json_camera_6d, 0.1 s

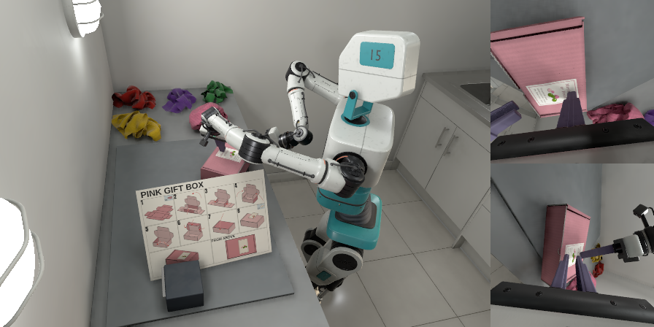R 14 -47 1524, -82 23 53, -48 -79 -39, 17. L -101 -67 1581, 10 42 90, -94 -26 23, 0. Base. Camera 1932, 6 -78 -63
{"right": {"position": [0.014, -0.047, 1.524], "rotation": [-0.327, 0.570, -0.754, -0.477, -0.788, -0.389], "gripper": 0.017}, "left": {"position": [-0.101, -0.067, 1.581], "rotation": [-0.334, 0.868, -0.367, -0.937, -0.262, 0.231], "gripper": 0.000}, "base": [0.000, 0.000, 0.000]}

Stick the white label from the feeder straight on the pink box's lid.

{"right": {"position": [0.008, -0.048, 1.527], "rotation": [-0.312, 0.579, -0.753, -0.504, -0.773, -0.385], "gripper": 0.017}, "left": {"position": [-0.101, -0.062, 1.584], "rotation": [-0.333, 0.865, -0.375, -0.937, -0.259, 0.235], "gripper": 0.000}, "base": [0.000, 0.000, 0.000]}
